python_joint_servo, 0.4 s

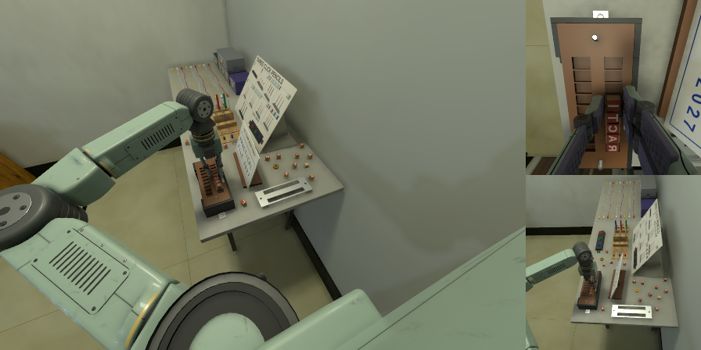R joints -47 96 84 106 83 93 -58, 710 -58 861, 1 0 -100, -3 -100 0, 24. Torso joints 618. Base. Camera 228 -32 1345, 61 -27 -75, -41 -91 0
arm.servo_j([-0.813, 1.680, 1.471, 1.846, 1.441, 1.630, -1.013])
arm.gripper.move(0.024)
torso.move(0.618)
base.move(0.000, 0.000, 0.000)

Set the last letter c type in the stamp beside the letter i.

arm.servo_j([-0.758, 1.757, 1.384, 1.868, 1.341, 1.684, -1.094])
arm.gripper.move(0.030)
